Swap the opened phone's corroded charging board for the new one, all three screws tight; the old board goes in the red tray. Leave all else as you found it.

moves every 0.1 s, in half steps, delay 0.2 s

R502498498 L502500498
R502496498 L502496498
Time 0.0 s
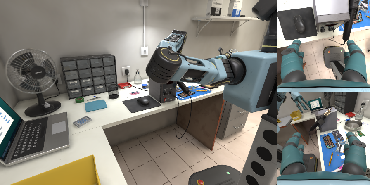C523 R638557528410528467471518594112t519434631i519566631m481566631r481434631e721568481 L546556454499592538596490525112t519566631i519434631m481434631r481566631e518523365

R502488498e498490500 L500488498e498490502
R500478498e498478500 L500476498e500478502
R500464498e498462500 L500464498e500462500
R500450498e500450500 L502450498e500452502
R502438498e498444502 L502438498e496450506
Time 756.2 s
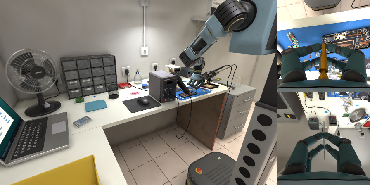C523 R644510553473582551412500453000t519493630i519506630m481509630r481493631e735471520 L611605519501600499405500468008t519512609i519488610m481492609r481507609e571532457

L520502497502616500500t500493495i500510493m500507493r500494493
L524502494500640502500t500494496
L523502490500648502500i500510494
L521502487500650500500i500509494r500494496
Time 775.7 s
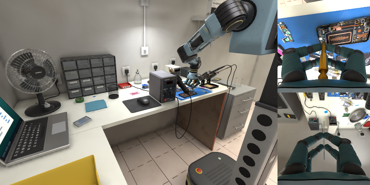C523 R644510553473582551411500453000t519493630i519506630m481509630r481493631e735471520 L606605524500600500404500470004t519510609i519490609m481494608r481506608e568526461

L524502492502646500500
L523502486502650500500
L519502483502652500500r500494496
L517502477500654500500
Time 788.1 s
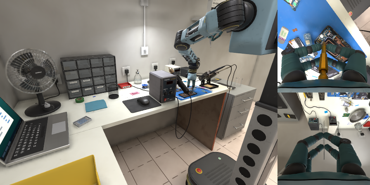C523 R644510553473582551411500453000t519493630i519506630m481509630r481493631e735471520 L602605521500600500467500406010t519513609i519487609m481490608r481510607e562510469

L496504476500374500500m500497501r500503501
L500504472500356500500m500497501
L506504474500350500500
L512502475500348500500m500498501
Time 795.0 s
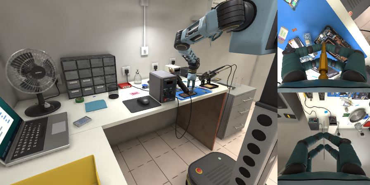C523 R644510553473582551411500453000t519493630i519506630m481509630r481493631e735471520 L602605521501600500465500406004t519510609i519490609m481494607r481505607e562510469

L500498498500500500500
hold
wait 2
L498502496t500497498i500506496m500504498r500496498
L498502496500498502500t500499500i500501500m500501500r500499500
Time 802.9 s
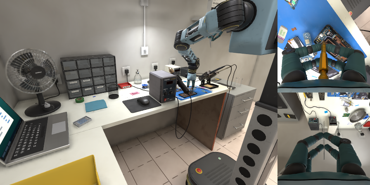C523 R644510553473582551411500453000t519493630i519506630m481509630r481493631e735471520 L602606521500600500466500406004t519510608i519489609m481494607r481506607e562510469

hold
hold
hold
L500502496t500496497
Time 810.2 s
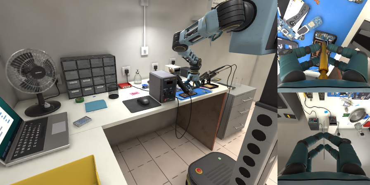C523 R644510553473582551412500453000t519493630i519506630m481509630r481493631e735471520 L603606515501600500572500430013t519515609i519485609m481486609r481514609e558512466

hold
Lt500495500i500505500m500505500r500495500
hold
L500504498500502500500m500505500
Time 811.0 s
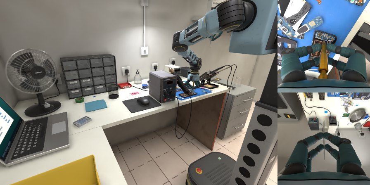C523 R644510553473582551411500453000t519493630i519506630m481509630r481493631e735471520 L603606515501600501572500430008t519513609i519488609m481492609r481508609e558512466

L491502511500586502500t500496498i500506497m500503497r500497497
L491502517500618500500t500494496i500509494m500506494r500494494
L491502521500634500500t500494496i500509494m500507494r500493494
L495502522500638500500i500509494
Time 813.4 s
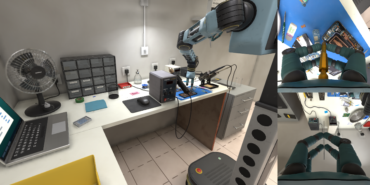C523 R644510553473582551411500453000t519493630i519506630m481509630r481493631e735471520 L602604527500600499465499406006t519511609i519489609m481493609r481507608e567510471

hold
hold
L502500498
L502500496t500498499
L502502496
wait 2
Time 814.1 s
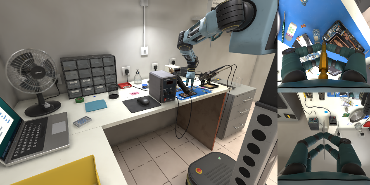C523 R644510553473582551411500453000t519493630i519506630m481509630r481493631e735471520 L602604528500600500465500406006t519511609i519489609m481494608r481507608e567511471

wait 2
L498500496
hold
L498502496
L500504496
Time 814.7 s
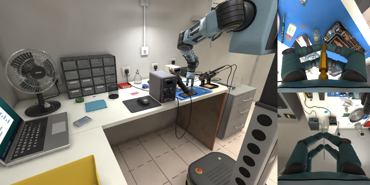C523 R644510553473582551412500453000t519493630i519506630m481509630r481493631e735471520 L602605527500600500465500406006t519511609i519489609m481494608r481507608e567511471

L500504498
hold
Li500504498r500498499
Lt500497498i500504497m500503498r500498498
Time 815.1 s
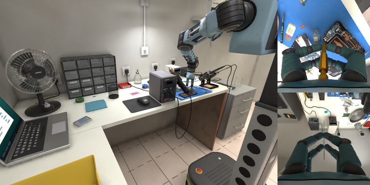C523 R644510553473582551412500453000t519493630i519506630m481509630r481493631e735471520 L602605527500600500465500406006t519511609i519489609m481494608r481507608e567511471

Li500505497r500497498
Li500505496m500504497r500496497
L500502496t500496498i500506496
L497502492500476500500t500495497i500508495m500506496r500494496
L497502484500432500500
L497502478500388500500t500495497m500506496
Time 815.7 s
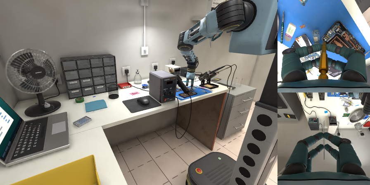C523 R644510553473582551412500453000t519493630i519506630m481509630r481493631e735471520 L602605527500600500465500406005t519511609i519490609m481494608r481506608e568511471

L498502474500362502500
L504502472500350502500
L508502473500348500500
L512502475500346500500
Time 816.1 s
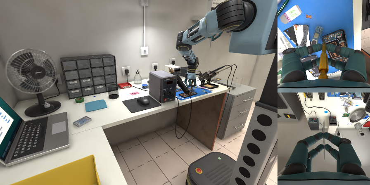C523 R644510553473582551412500453000t519493630i519506630m481509630r481493631e735471520 L602605524500600500531500405004t519511609i519490609m481494608r481506608e564511469

L517502479500346500500
L521502483500346500500
L523502486500346500500
L526502492500346500500
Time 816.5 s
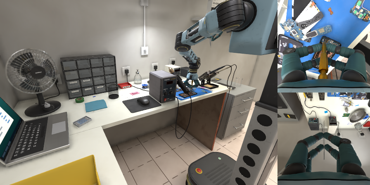C523 R644510553473582551412500453000t519493630i519506630m481509630r481493631e735471520 L604605521500600500586500450004t519511609i519490609m481494608r481506608e563512468

L526502498500346500500
L524502504500348500500
L521502509500348500500
L519502515500346500500
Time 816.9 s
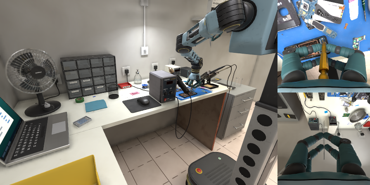C523 R644510553473582551411500453000t519493630i519506630m481509630r481493631e735471520 L608605520500600500592500540004t519511609i519490609m481494608r481506608e565515468

L515502517500346500500
L511502519500346500500
L505502522500346500500
L499502522500346500500
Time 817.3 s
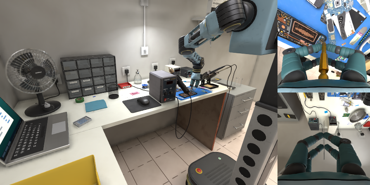C523 R644510553473582551411500453000t519493630i519506630m481509630r481493631e735471520 L611605523500600500542500591005t519511609i519490609m481494608r481506608e568517468

L495502522500346500500
L489502521500346500500
L485502519500346500500
L481502515500346500500
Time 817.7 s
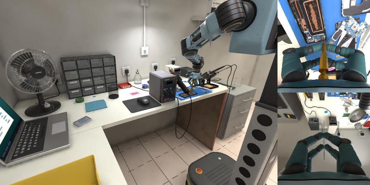C523 R644510553473582551411500453000t519493630i519506630m481509630r481493631e735471520 L611605527500600500452500588005t519511609i519490609m481494608r481506608e573519468

L477502512500346500500
L474502506502346500500
L472502502502346500500
L476502498500372500500
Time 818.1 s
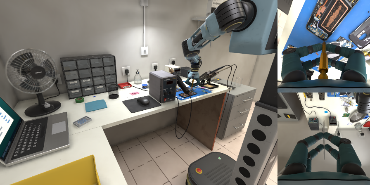C523 R644510553473582551412500453000t519493630i519506630m481509630r481493631e735471520 L608605530500600500403500523005t519511609i519490609m481494608r481506608e574520468

L484502495500416500500
L492502497
hold
hold
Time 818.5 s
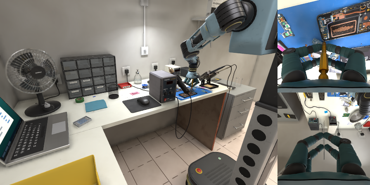C523 R644510553473582551412500453000t519493630i519506630m481509630r481493631e735471520 L605605530500600500405500469005t519511609i519490609m481494608r481506608e573522467

hold
L506502498500546500500i500508494r500494496
L516502497500592500500
L522502495500630500500t500494496i500509493m500507495
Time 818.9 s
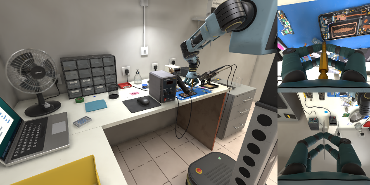C523 R644510553473582551411500453000t519493630i519506630m481509630r481493631e735471520 L605605530500600500404500470004t519511609i519490609m481494608r481506608e573521467

L523502490502646500500
L523502486502650500500
L521502481502652500500
L517502477500654500500
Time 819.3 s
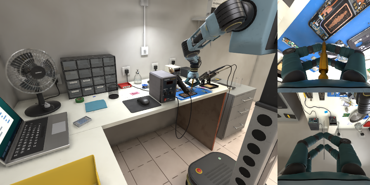C523 R644510553473582551411500453000t519493630i519506630m481509630r481493631e735471520 L609605529500600500409500542004t519511609i519490609m481495608r481506608e574520468

L512502475500654500500
L506502472500654500500
L502502472500652500500
L496502470500652500500
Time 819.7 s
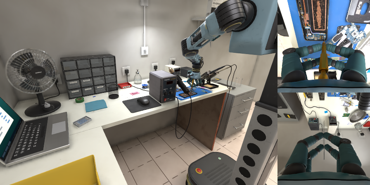C523 R644510553473582551412500453000t519493630i519506630m481509630r481493631e735471520 L611605527500600500460500592004t519511609i519490609m481495608r481506608e573519468

L490502473500652500500
L486502475500654500500
L480502477498654500500
L479502481498654500500
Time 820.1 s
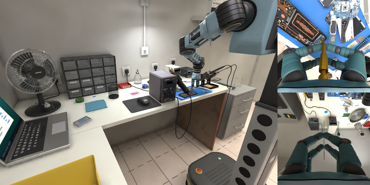C523 R644510553473582551412500453000t519493630i519506630m481509630r481493631e735471520 L611605522500600501550500587004t519511609i519490609m481495608r481506608e568517468

L475502486498654500500
L473502492500654500500
L472502496500654500500
L472502502500652500500
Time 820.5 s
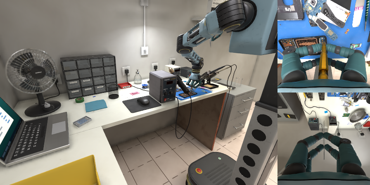C523 R644510553473582551412500453000t519493630i519506630m481509630r481493631e735471520 L607605520500600500598500521004t519510609i519490609m481495608r481506608e564514468

L474502506498652500500
L477502514498652500500
L481502515498654500500
L485502519500654500500
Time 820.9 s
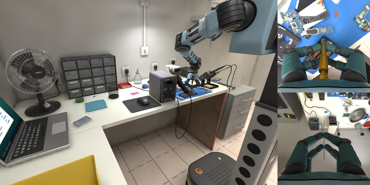C523 R644510553473582551412500453000t519493630i519506630m481509630r481493631e735471520 L604605521500600500587500451004t519510609i519490609m481495608r481506608e563512468

L489502521500654500500
L495502522500654500500
L499502522500646500500
L501502516500606500500
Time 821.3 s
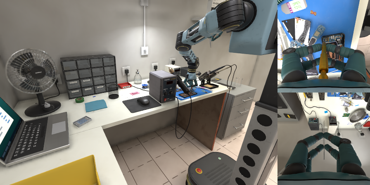C523 R644510553473582551411500453000t519493630i519506630m481509630r481493631e735471520 L602605525500600500512500401004t519510609i519490609m481495608r481506608e565511470

L501502508500562500500
hold
hold
hold
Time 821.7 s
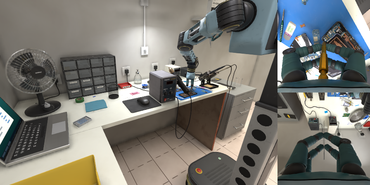C523 R644510553473582551411500453000t519493630i519506630m481509630r481493631e735471520 L602605527501600500466500406004t519510609i519490609m481495608r481506608e567511471

hold
L500498498
hold
hold
hold
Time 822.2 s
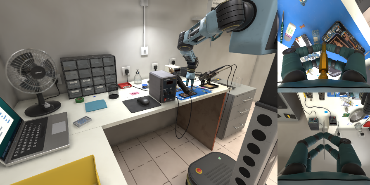C523 R644510553473582551412500453000t519493630i519506630m481509630r481493631e735471520 L602605527501600499465500406004t519511609i519490609m481495608r481506608e568511471

L500502496t500497498i500505496m500504497r500496497
L500504496502498500500t500499500i500501500m500501500r500499500
L500504496502496500500t500502500i500498500m500498500r500502500
L498504494500488500500t500504500i500496500m500496500r500505500
L497504488500450500500t500504499m500495499
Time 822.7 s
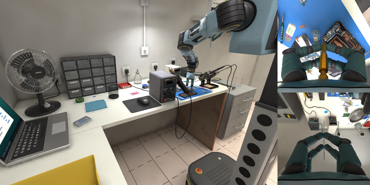C523 R644510553473582551412500453000t519493630i519506630m481509630r481493631e735471520 L602605527500600500465500406005t519511609i519489609m481494608r481506608e567511471

L497502480500408500500t500503500i500497500
L498502474500372502500t500501500m500495500r500504500
L500502472500356502500m500496501r500504501
L506502472500350500500t500499500
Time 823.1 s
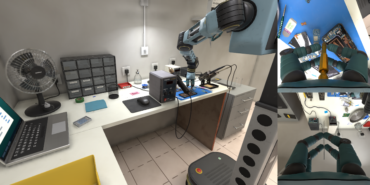C523 R644510553473582551412500453000t519493630i519506630m481509630r481493631e735471520 L602605526501600500494500400013t519515609i519486609m481489608r481511608e565511470

L510504475500348500500
L517504477500348500500
L519502481498348500500
L523502484498348500500
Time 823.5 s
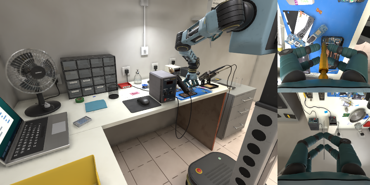C523 R644510553473582551412500453000t519493630i519506630m481509630r481493631e735471520 L603605522500600500560500420013t519515609i519485609m481486609r481514609e563512469

L523502490500346500500
L526502496500346500500
L524504502500346500500
L522504507500348500500
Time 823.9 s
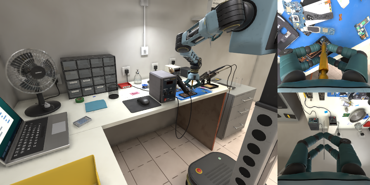C523 R644510553473582551411500453000t519493630i519506630m481509630r481493631e735471520 L606605520500600500599500490013t519514609i519485609m481486609r481514609e564513468

L521502513500348500500
L517502515500348500500
L513502519500348500500
L507502522500348500500
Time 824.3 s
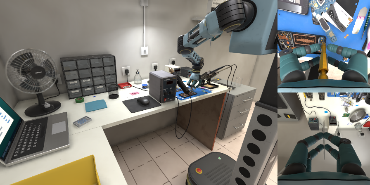C523 R644510553473582551411500453000t519493630i519506630m481509630r481493631e735471520 L610605522500600500567500574013t519514609i519485609m481486609r481514609e568517468

L503502522500346500500
L497502522500346498500
L491504521500346498500
L485502519500348500500
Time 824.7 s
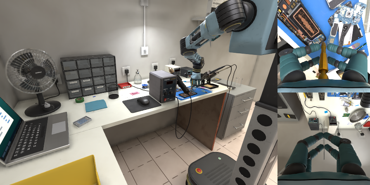C523 R644510553473582551411500453000t519493630i519506630m481509630r481493631e735471520 L612605526500600500491500600013t519514609i519485609m481486609r481514609e572519468

L483502515500348500500
L479502511500348500500
L476502508502348500500
L472502504502346500500
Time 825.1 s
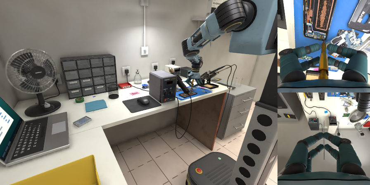C523 R644510553473582551411500453000t519493630i519506630m481509630r481493631e735471520 L610605529500600500427500568013t519514609i519485609m481486609r481514609e574520468

L474504500500354500500
L480504497500392500500
hold
L494502496
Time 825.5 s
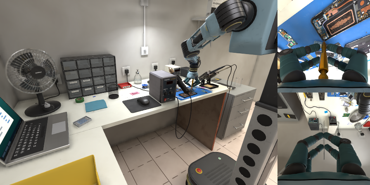C523 R644510553473582551412500453000t519493630i519506630m481509630r481493631e735471520 L606605530500600500401500484013t519514609i519485609m481486609r481514609e573522467

hold
hold
hold
Lt500495500i500505499m500505500r500495500
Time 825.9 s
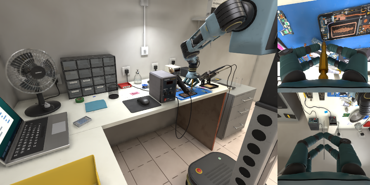C523 R644510553473582551411500453000t519493630i519506630m481509630r481493631e735471520 L605605530500600500406500467013t519514609i519485609m481486609r481514609e573522467

hold
L500502496502502500500i500505500
L500502498502504500500t500501500i500500501m500505500r500495500
Li500499500m500505500r500495500
L500504498500512500500
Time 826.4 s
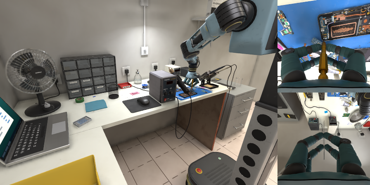C523 R644510553473582551412500453000t519493630i519506630m481509630r481493631e735471520 L605605530500600500405500467006t519511609i519489609m481490609r481510609e573522466

L506504498500548500500t500498499i500503498m500500499r500499499
L514502497500592500500t500496498i500507496m500503497r500497497
L522502495500628500500t500494496i500510494m500506494r500494494
L524502492502644500500t500494496m500507494r500493494
